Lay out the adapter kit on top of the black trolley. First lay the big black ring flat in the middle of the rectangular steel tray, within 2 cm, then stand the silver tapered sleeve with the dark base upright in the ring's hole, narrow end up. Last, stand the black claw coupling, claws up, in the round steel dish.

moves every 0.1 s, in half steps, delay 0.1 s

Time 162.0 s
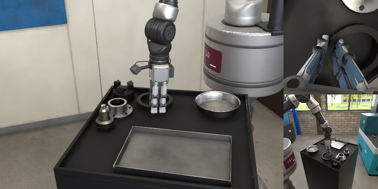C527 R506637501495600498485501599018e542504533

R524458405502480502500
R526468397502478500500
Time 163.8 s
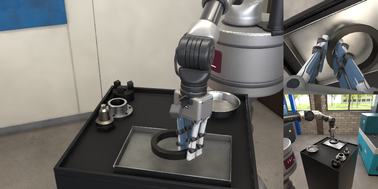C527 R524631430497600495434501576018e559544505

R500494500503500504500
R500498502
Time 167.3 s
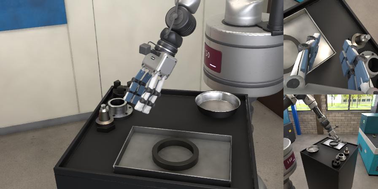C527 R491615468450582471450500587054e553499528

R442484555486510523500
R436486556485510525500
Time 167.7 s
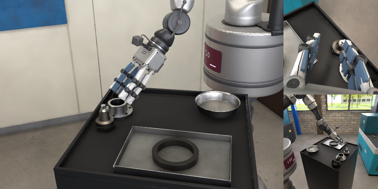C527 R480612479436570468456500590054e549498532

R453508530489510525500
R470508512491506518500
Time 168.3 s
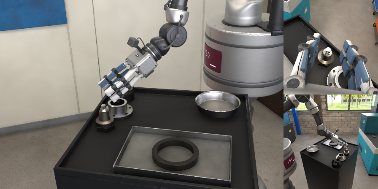C527 R470613486422554467462500592054e543504532

R489516494
R478532490
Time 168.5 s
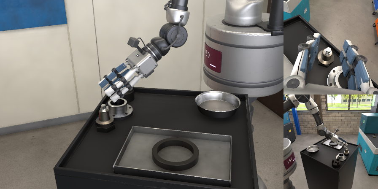C527 R470613486422554468462500592054e543504531

R473538489
R476534491
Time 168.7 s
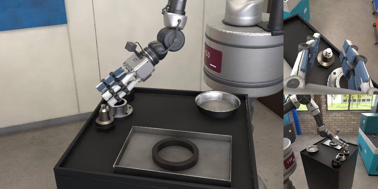C527 R468616485422554468462500592054e542507530

R482526493
R489520496500500500460
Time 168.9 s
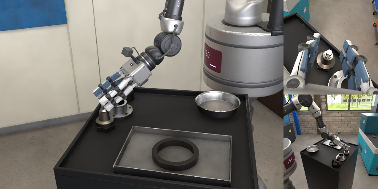C527 R465621484422554468462500592054e540511530

R493510497500500500460
R498506498500500500460
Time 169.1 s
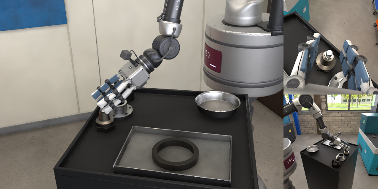C527 R464622483422554468462500592053e539513529

R498502500500500500460
R500500500500500500460
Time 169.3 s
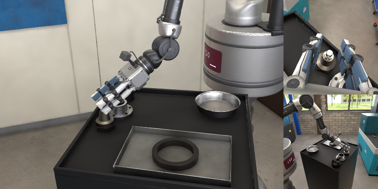C527 R463623483422554468462500592040e538514529

R500500500500500500464
hold
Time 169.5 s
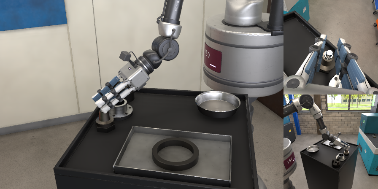C527 R463623483422554468462500592023e538514529

hold
hold
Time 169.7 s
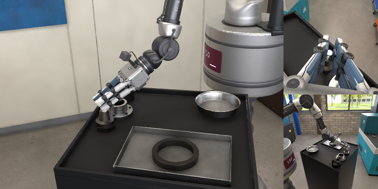C527 R463623483422554468462500592015e538514529

hold
R500496500
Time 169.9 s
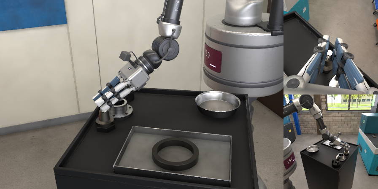C527 R463623483422554468462500592015e538514529

R500492500
R502480500
R505466495500498500500
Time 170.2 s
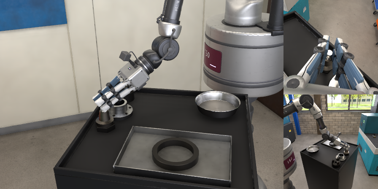C527 R463623483422554468462500592015e538514529

R521450482498496502500
R542446467498494502500
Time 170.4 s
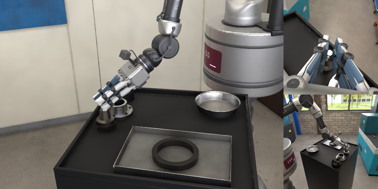C527 R464622483423555468462500592015e539512530

R566454450500492500500
R579460437500490500500
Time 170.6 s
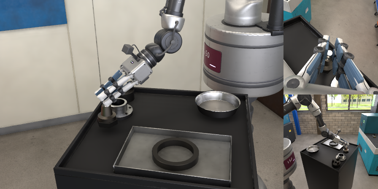C527 R467616480423555466460500591015e543508529

R586470432498490502500
R586476432498490502500
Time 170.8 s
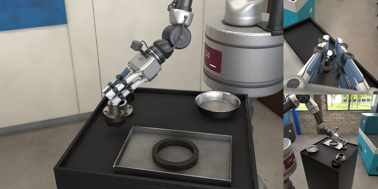C527 R475612474425555464457500590015e548504527

R588484431498490500500
R590488431500490500500
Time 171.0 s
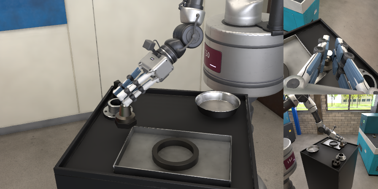C527 R483610467426554461454500589015e553503524

R590490429498490502500
R590492429498490502500
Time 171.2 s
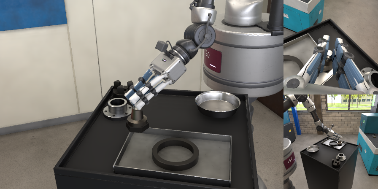C527 R492610460427555459451500587015e559503521

R587498434498490500500
R580502439500490500500
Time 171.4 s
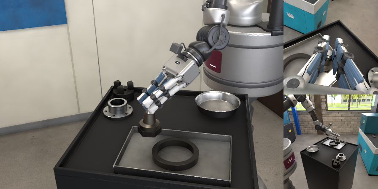C527 R501609453428554456448500585015e565503518

R564506451500490500500
R546510464500490500500
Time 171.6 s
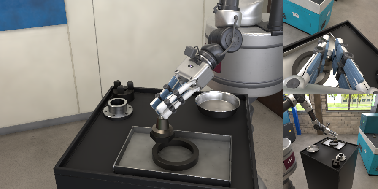C527 R508610448429554455446500584015e569504515

R525506483
hold
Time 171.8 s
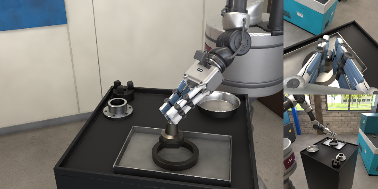C527 R515611442431555452442500582015e572506513

R500494502
hold
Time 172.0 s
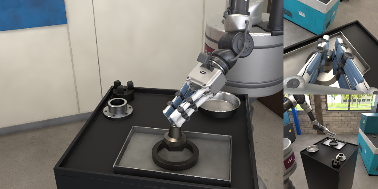C527 R516612441432555451442500581015e572506513

hold
R503512504
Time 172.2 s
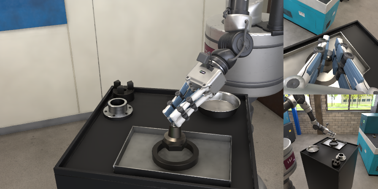C527 R516612441432555451442500581015e572506513

R504530507
R504540507
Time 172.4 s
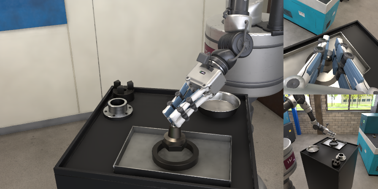C527 R515612441432555451442500581015e572507512

R503534504
R502522502
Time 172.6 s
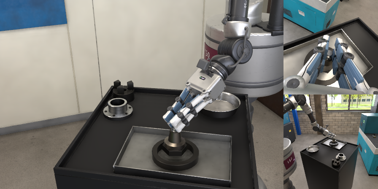C527 R516618442432555451442500581015e572510510

R503514504
R502504502
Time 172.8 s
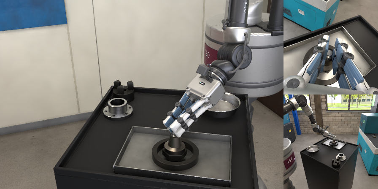C527 R516621442432555451442500581015e571513509

R500502502498500500529
R502502502
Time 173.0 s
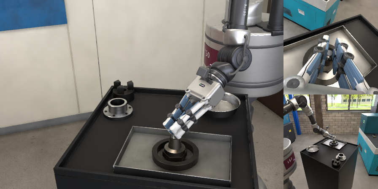C527 R516622442432554451442500581015e571514509

hold
hold
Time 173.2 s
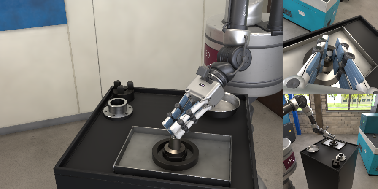C527 R516621442432554451442501581021e571514509

hold
hold
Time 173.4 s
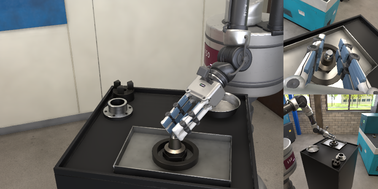C527 R516622442432554451442500581037e571514509

hold
hold
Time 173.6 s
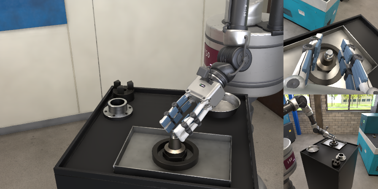C527 R516622442432554451442500581044e571514509

R502482518502504500500
R502464540502508498500
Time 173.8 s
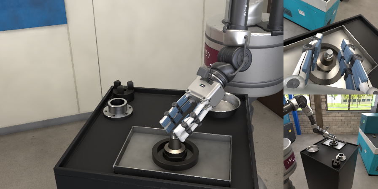C527 R516622442432554451442500581044e571514509

R496456570502512498500
R486466593503516495540
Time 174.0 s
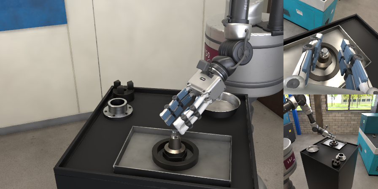C527 R516617447431555453444500583044e572510511

R476476605503518495540
R470484606503518495540
